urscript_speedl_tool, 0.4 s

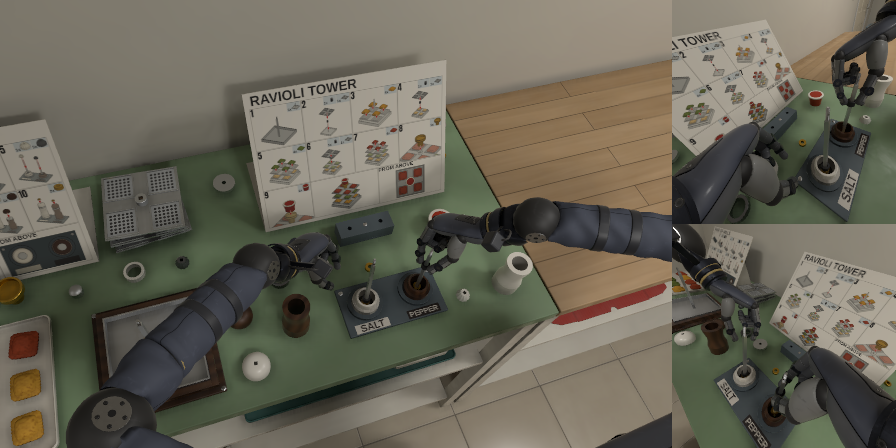R 235 889 464, -31 90 -32, -68 2 73, 4, tips 16 33 124, 16 60 126, 7 44 66, -10 42 59, -22 41 54. L 61 924 450, 44 89 -13, -29 1 -96, 16, tips 15 -25 124, 15 -69 126, 6 -44 74, -10 -40 66, -22 -39 60. Base. Camera 1015, 6 85 52, 100 -7 0

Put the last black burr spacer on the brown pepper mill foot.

speedl(in_tool([-0.049, 0.001, 0.099, 0.00, 0.00, 0.00]), a=5) # right
rq_move(255) # right
set_thumb([0.000, 0.000, 0.000]) # right
set_index([0.000, 0.000, 0.000]) # right
set_middle([0.000, 0.000, 0.000]) # right
set_ring([0.000, 0.000, 0.000]) # right
set_little([0.000, 0.000, 0.000]) # right
speedl(in_tool([0.000, 0.000, 0.000, 0.00, 0.00, 0.00]), a=5) # left
rq_move(214) # left
set_thumb([0.000, 0.000, 0.000]) # left
set_index([0.000, 0.000, 0.000]) # left
set_middle([0.000, 0.000, 0.000]) # left
set_ring([0.000, 0.000, 0.000]) # left
set_little([0.000, 0.000, 0.000]) # left
set_base([0.000, 0.000, 0.000])
